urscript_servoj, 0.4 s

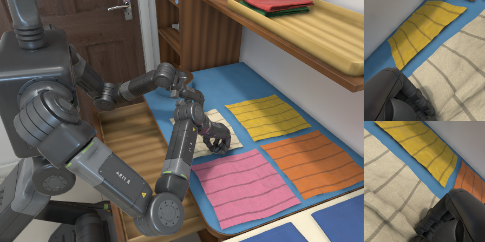R joints 41 29 -50 111 18 -83 48, 496 -104 775, 4 1 -100, 99 12 4, 0, tips 16 32 123, 21 44 123, 4 42 123, -12 47 122, -28 49 109. L joints 29 15 -30 110 10 -86 26, 502 101 776, 4 -1 -100, -99 16 -4, 0, tips 16 -30 124, 21 -43 123, 4 -41 122, -13 -47 122, -28 -48 110. Torso joints 237. Base. Camera 150 -773 1470, 25 75 -61, 94 -34 -3
servoj([0.7113, 0.5039, -0.8661, 1.9351, 0.3158, -1.4440, 0.8295]) # right
rq_move(255) # right
set_thumb([0.016, 0.032, 0.123]) # right
set_index([0.021, 0.044, 0.123]) # right
set_middle([0.004, 0.042, 0.123]) # right
set_ring([-0.012, 0.047, 0.122]) # right
set_little([-0.028, 0.049, 0.109]) # right
servoj([0.5027, 0.2637, -0.5298, 1.9151, 0.1699, -1.4926, 0.4491]) # left
rq_move(255) # left
set_thumb([0.016, -0.030, 0.124]) # left
set_index([0.021, -0.043, 0.123]) # left
set_middle([0.004, -0.041, 0.122]) # left
set_ring([-0.013, -0.047, 0.122]) # left
set_little([-0.028, -0.048, 0.110]) # left
set_torso([0.237])
set_base([0.000, 0.000, 0.0000])

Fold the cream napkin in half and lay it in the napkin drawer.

servoj([0.7074, 0.5049, -0.8673, 1.9363, 0.3118, -1.4420, 0.8315]) # right
set_thumb([0.019, 0.061, 0.111]) # right
set_index([0.019, 0.031, 0.117]) # right
set_middle([0.005, 0.040, 0.121]) # right
set_ring([-0.013, 0.050, 0.123]) # right
set_little([-0.028, 0.051, 0.110]) # right
servoj([0.4980, 0.2659, -0.5305, 1.9176, 0.1669, -1.4904, 0.4492]) # left
set_thumb([0.019, -0.065, 0.109]) # left
set_index([0.019, -0.031, 0.116]) # left
set_middle([0.004, -0.040, 0.120]) # left
set_ring([-0.013, -0.050, 0.123]) # left
set_little([-0.029, -0.051, 0.110]) # left
